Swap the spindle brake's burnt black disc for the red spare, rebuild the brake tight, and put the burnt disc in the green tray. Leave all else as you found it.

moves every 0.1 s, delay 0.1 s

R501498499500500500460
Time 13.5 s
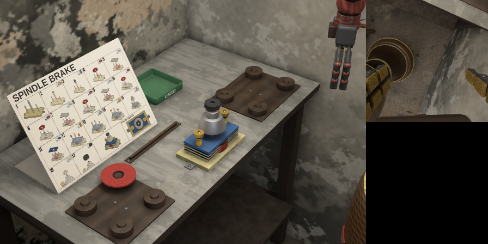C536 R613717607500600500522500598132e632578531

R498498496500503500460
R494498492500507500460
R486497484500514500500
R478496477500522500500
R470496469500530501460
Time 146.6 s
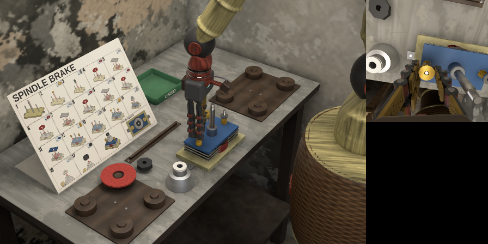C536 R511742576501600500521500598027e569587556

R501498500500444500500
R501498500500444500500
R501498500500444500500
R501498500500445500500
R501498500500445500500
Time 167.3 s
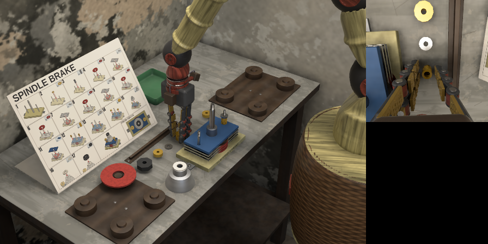C536 R496763600501600500420500560029e549607573

R500493499
R500487499
R501477500
R501470500
R501465500
R501465499
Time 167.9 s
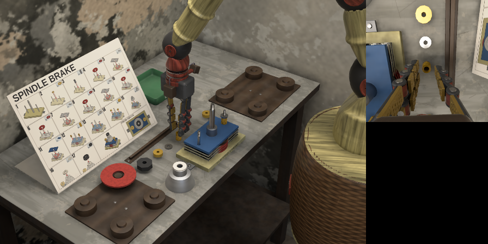C536 R496755600500600500420500560029e553602571

R500465500
R501465500
R505466499
R509466500500500500505
R517467501
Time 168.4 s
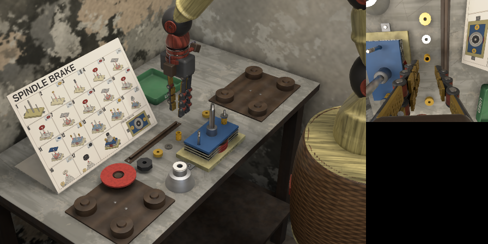C536 R497737600500600500420500560029e562592567

R526470501
R537476501
R546481502
R550487502
R549494502
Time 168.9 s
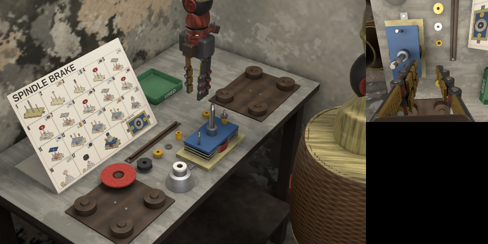C536 R512723601500600500420500560034e579582562

R541509502
R530523502
R516532501
R507533500
R502524500
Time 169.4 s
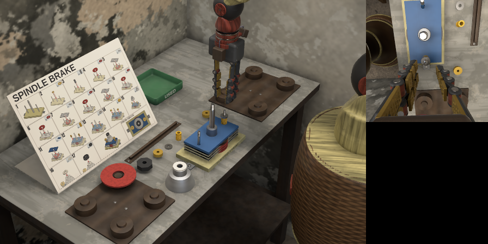C536 R531732602500600500420500560034e583582564

R502514499
R502504499
hold
hold
hold
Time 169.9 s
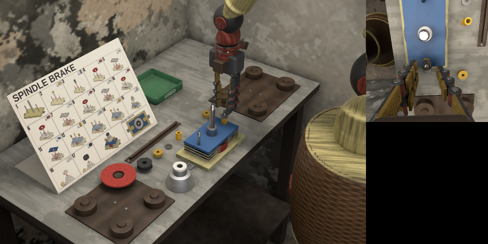C536 R531738602500600500420500560034e581584566

R500502500
R500506499
R501510499
R501513499
R501511499
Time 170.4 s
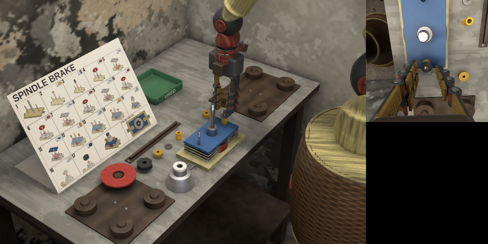C536 R531741602501600500420501560034e578586568

R501507499
hold
R501500499
hold
R501499499500500500481
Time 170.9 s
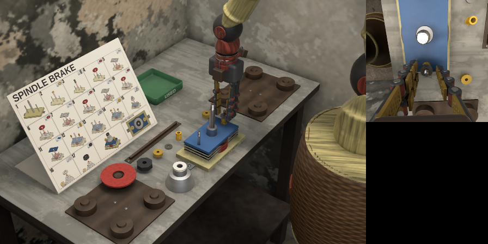C536 R531745602500600500420500560034e577587568

hold
hold
hold
hold
hold
hold
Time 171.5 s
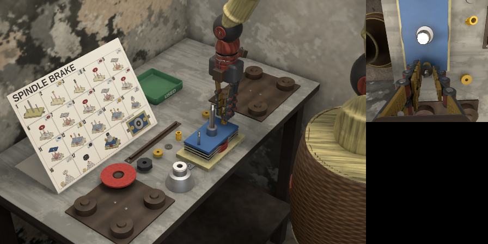C536 R531745602501600500420500560022e577588568

hold
R501498500500500500492
hold
hold
hold
hold
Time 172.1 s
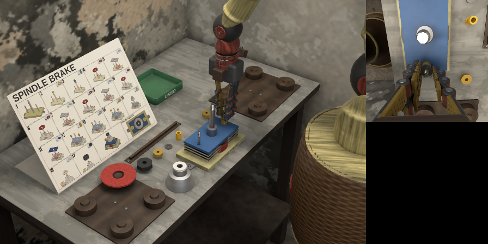C536 R531745602501600500420501560021e577588568

hold
hold
R501493499
R500487499
R500481500
R498478502500500500504
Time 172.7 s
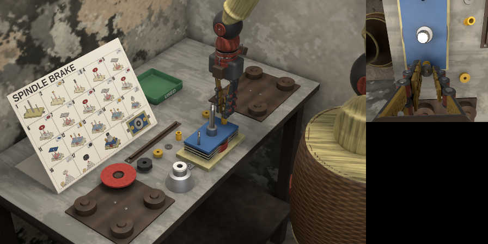C536 R531741602500600500420500560021e578586567

R489484510
R480494519
R471506528
R466513533
R470522530
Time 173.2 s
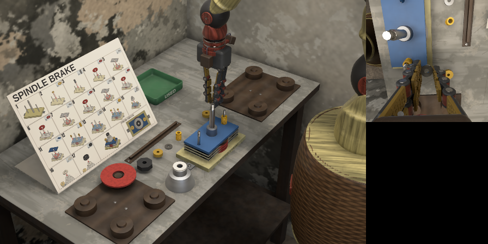C536 R521738611501600500420501560021e575587570

R477528523
R487535513
R494539506
R499537501
R501531499
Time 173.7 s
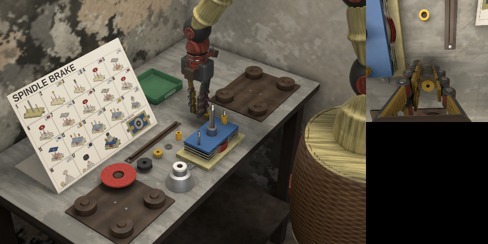C536 R511757620501600499420501560021e561601582

R502520499
R502512498
hold
hold
R501500499500500500513
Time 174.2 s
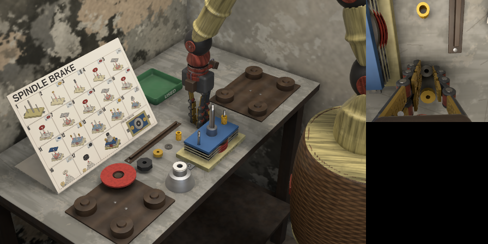C536 R511765620500600500420500560021e557608585

R501499499
hold
hold
hold
hold
hold
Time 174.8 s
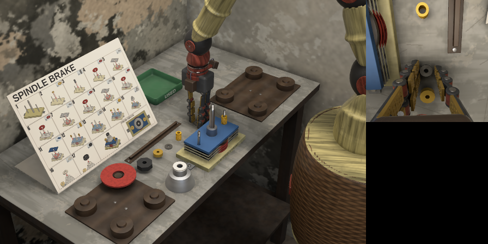C536 R511765620500600500420500560033e557608585

hold
R501494498
R501487498
R500475499
R502467498
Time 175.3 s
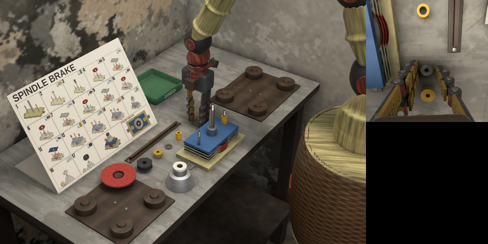C536 R511763620500600500420500560034e558606584

R504463497
R506463494500500500495
R511466489
R518469482
R527473474
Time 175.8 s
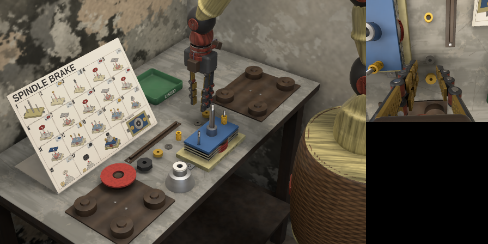C536 R514745618500600500420500560034e567594577

R534478468
R533486469
R527493474
R517502484
R507507493
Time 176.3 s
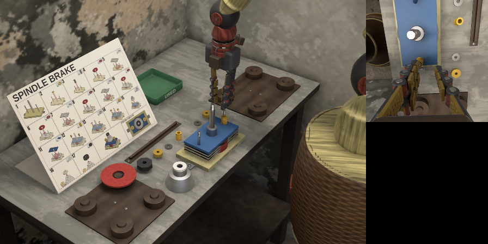C536 R529736604500600501420499560029e581584566

R502506499
R501501500
hold
hold
hold
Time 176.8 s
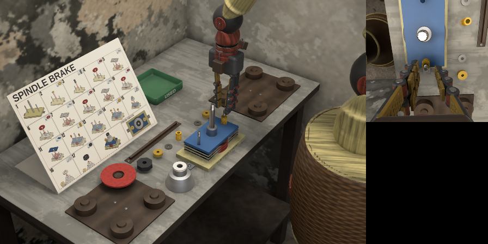C536 R531738602500600500420500560029e581584566

R501504499
R501510499
R501518499
R501521499
R501519499
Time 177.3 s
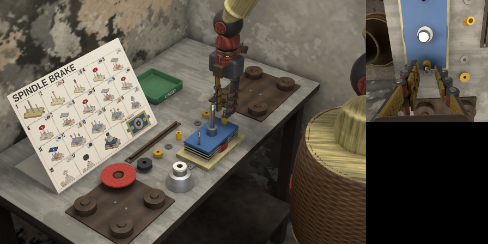C536 R531744602501600500420501560029e577588569

R501513499
R501505499
hold
hold
R501499500500500500480
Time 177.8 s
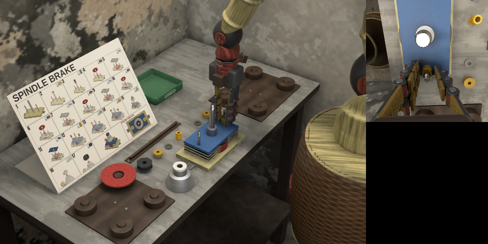C536 R531749602500600500420500560029e575590570

hold
hold
hold
R501498499
hold
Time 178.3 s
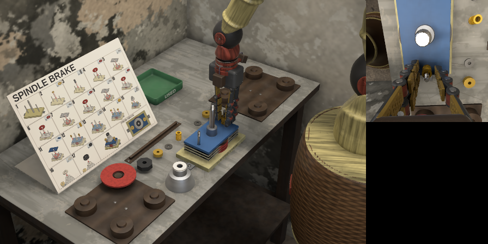C536 R531749602500600500420500560029e575590570

hold
hold
hold
hold
R501499499500500500493
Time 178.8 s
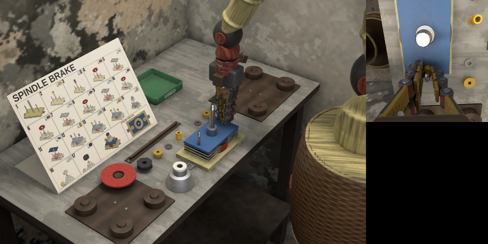C536 R531749602501600500420500560016e575590570

hold
hold
hold
hold
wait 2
R501493500
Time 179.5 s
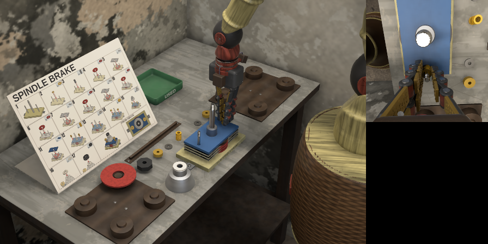C536 R531749602501600500420500560015e575590570

R501487500
R500477500
R500470499
R499471499
R496477500
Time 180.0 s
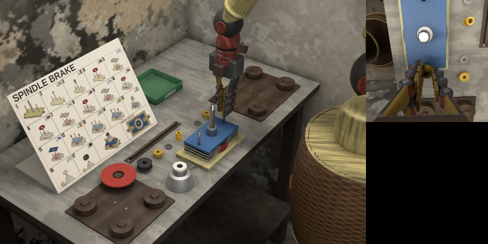C536 R531739602500600500420500560015e580585567

R487489504
R475499508
R465510511
R459516513
R461523512
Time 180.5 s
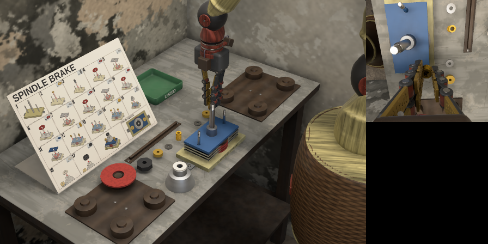C536 R519738606502600500420501560015e575587568

R466528510
R476533507
R485536504
R494534502
R499529500
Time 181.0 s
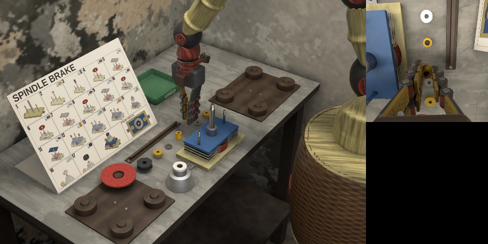C536 R504756610502600500420502560015e558601576

R501519499
R502510499
R502503499
hold
R501500499
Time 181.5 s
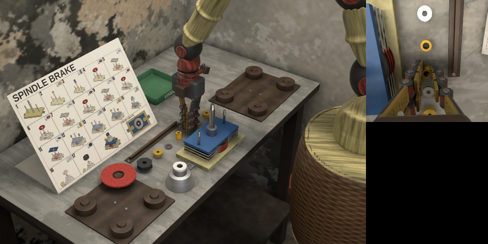C536 R504763610500600500420500560015e554607579

hold
R501500499500500500514
hold
R501499499
hold
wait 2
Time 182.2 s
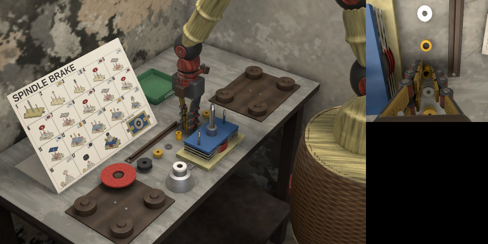C536 R504763610501600500420501560017e553607579

hold
hold
hold
R501492500
R501485500
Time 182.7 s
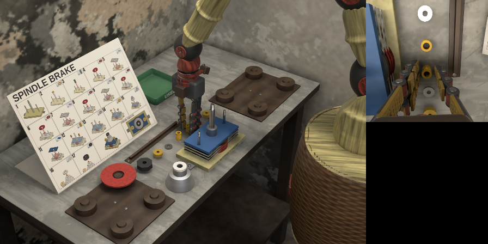C536 R504763610501600500420501560029e554607579

R501475499
R501469498
R500463499
R500462500
R501463500
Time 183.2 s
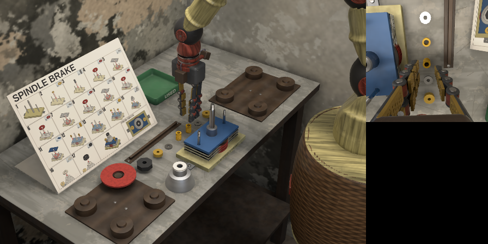C536 R504748610500600500420500560029e560599575

R500463499
R501463498
R503463497500499500540
R507464492500499500540
R512465485499500499540
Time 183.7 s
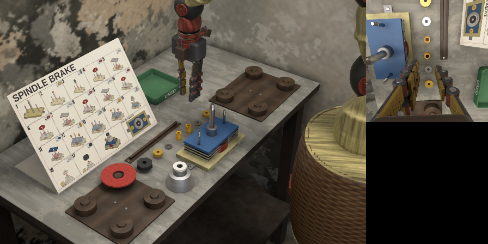C536 R504729609500600500419500559029e569589569

R520469475499500499540
R526474467500500500540
R530485463500500500540
R528498465500500500540
R520518475499500499540
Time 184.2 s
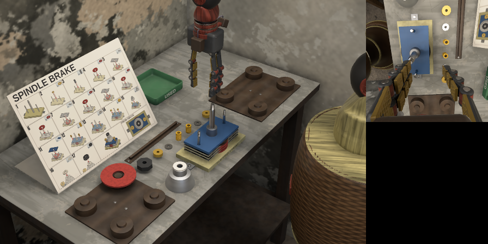C536 R517717594500600501420499559064e584578557

R511534486499500499535
R504543496
R502543500
R502540500
R503536499
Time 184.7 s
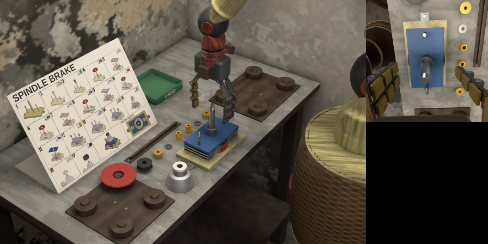C536 R521737589501600500420501559103e578583559

R502526499
R501516500
R501507500
hold
hold
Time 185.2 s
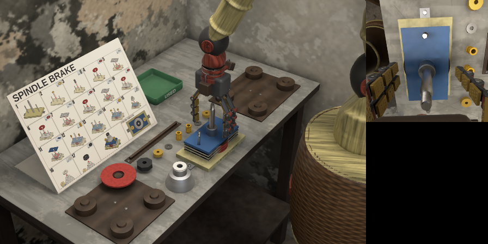C536 R521748589501600500420501559103e571590563

hold
R501504500
R501510500
R502514500
R501512500
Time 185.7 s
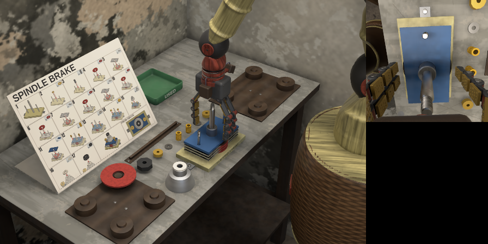C536 R521751589501600500420501559103e569591564

R502507499
hold
hold
R500498500500500500476
hold
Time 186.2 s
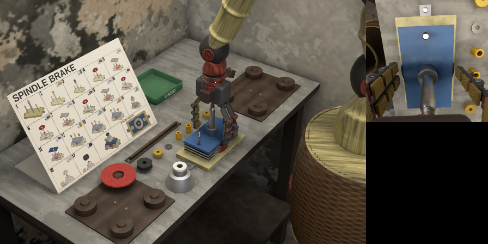C536 R522754589501600500420501559103e567593565

hold
hold
hold
hold
hold
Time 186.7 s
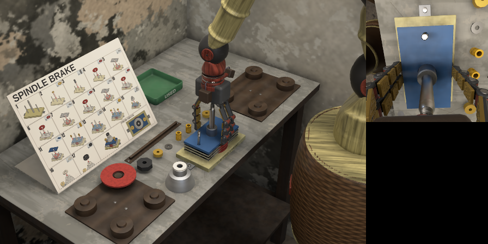C536 R521754589501600500420501559090e567593565

hold
hold
hold
hold
hold
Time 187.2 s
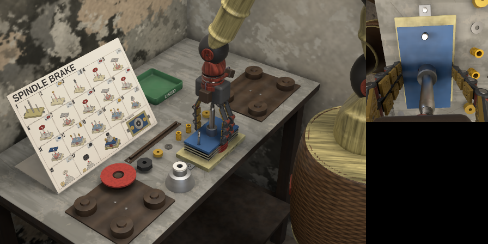C536 R521754589501600500420501559089e567593565

R501493500
R501487500
R501479500
R502474499
R501470500
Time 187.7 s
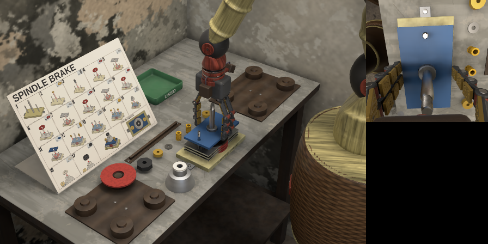C536 R521748589501600500420501559089e570591564

R500470500
R500471500
R500471500
R501472500
R501472499
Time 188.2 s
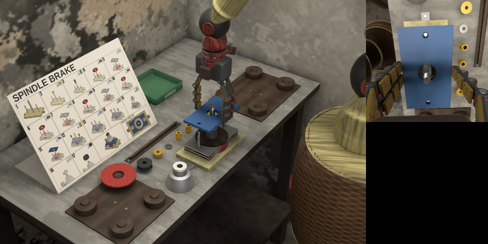C536 R521733589501600500420501559089e579583559

R501472499
R501472501
R505477506
R511483512
R520491522
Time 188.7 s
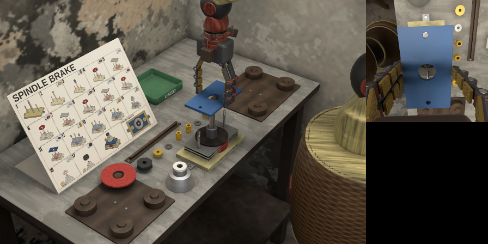C536 R523721590501600500420501559089e587578555

R527496531
R533501537
R536503540
R537504540
R537503540
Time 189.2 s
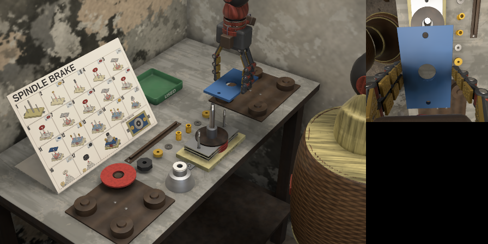C536 R538721608500600499420501559089e593577560

R537503540
R537505540
R536509539
R533514536
R526524527
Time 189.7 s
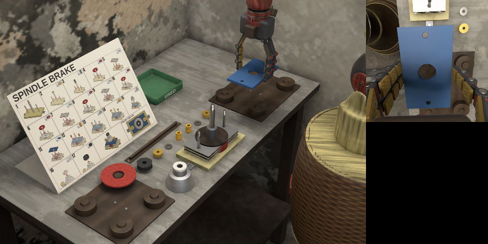C536 R556725630500600499420501559089e596579570

R517532518
R509539508
R503541502
R501540498
R501535498
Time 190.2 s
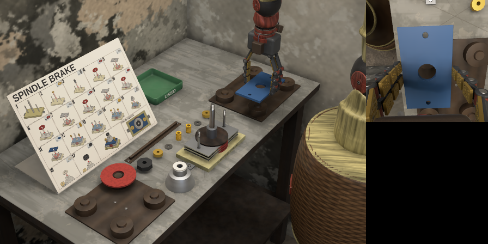C536 R562745638501600499420501559089e592588585

R501525498
R501515498
R500506498
hold
hold
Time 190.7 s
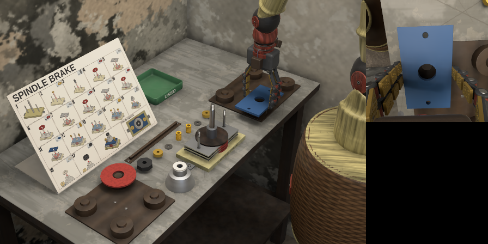C536 R562756637501600499420501559089e588595592

hold
R500499498
R499501496
R498503495
R498504495
R499504496
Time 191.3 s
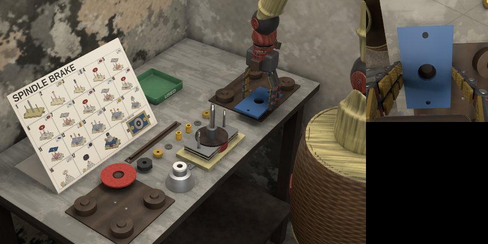C536 R561757636501600499420501559089e587596592

R500503498
R500501499
hold
hold
R501499499500500500513
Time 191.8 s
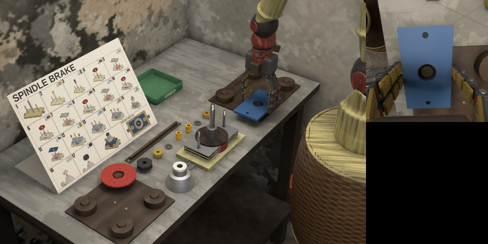C536 R561759635501600499420501559089e586597593

hold
hold
hold
hold
hold
hold
